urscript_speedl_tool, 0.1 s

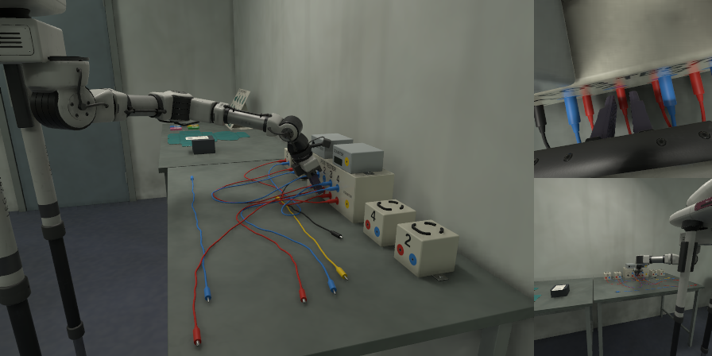R 162 378 1124, 42 90 11, 26 0 -97, 20. Base. Camera 1239, 0 29 96, 100 1 0

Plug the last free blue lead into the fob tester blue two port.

speedl(in_tool([-0.009, -0.008, -0.048, 0.04, 0.00, -0.08]), a=5)
rq_move(196)
set_base([0.000, 0.000, 0.00])
